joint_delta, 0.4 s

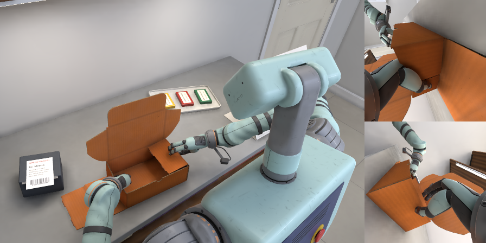R joints 47 73 -72 124 109 14 -77, 435 -115 879, 56 40 -73, 15 81 56, 28, tips 13 19 104, 18 61 105, 3 60 105. L joints 19 29 -24 115 59 -60 -58, 487 99 831, 76 -6 -65, 7 100 0, 0, tips 8 -30 104, 17 -38 104, 4 -40 104. Torso joints 230. Base. Camera -118 450 1669, 54 -56 -63, -66 -75 10

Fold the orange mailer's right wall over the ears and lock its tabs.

R710481256527703651147499t500500500i499499500m500500500 L495498499498493513485501t506466481i498519489m500511493 B500500500
